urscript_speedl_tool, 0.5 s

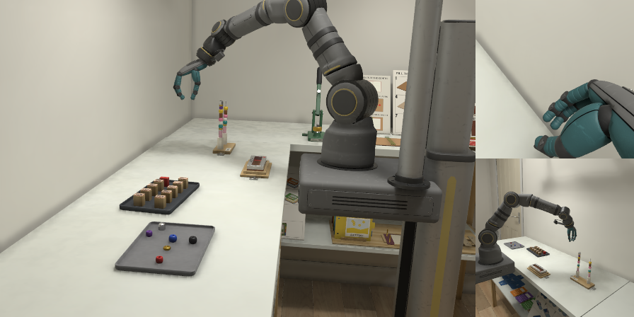R -147 171 1537, 0 100 1, -100 0 0, 18, tips 13 24 105, 20 55 105, 6 55 105. Base. Camera 1174, 1 23 97, 100 -3 0

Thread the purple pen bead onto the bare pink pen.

speedl(in_tool([0.217, 0.096, 0.001, 0.00, 0.00, -0.53]), a=5)
rq_move(198)
set_thumb([0.000, 0.000, 0.000])
set_index([0.000, 0.000, 0.000])
set_middle([0.000, 0.000, 0.000])
set_base([0.000, 0.000, 0.000])
